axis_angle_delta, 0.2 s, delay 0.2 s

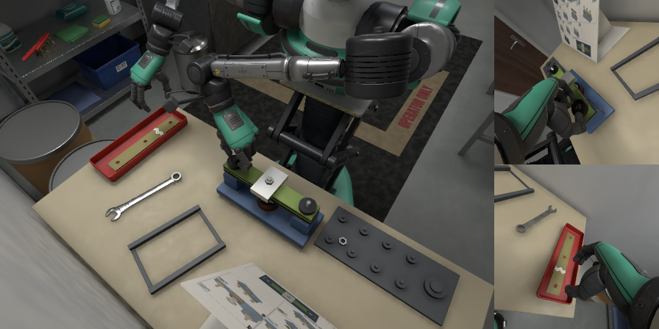R 402 -339 953, -1 1 -100, 98 -20 -1, 54, tips 15 12 125, 24 81 125, 7 81 125, -10 40 66, -22 39 60. L 441 -23 954, 0 0 -100, -26 -97 0, 16, tips 17 -25 107, 17 -69 108, 7 -43 74, -10 -40 66, -21 -39 60. Base. Camera 772 282 1542, -46 -38 -80, -60 80 -3

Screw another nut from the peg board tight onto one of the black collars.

right position: 0.0 0.1 0.1; gripper: 5.4; thumb: 0.0 0.1 0.0; index: 0.0 0.0 0.0; middle: 0.0 0.0 0.0; ring: 0.0 0.0 -0.1; little: 0.0 0.0 0.0
left position: -0.1 0.0 0.0; rotation: -0.02 0.23 -0.97 0.7; gripper: 1.0; thumb: 0.1 -0.5 0.0; index: 0.1 0.5 0.0; middle: 0.0 0.0 0.0; little: 0.0 0.0 0.0
base: 0.0 0.0 0.0
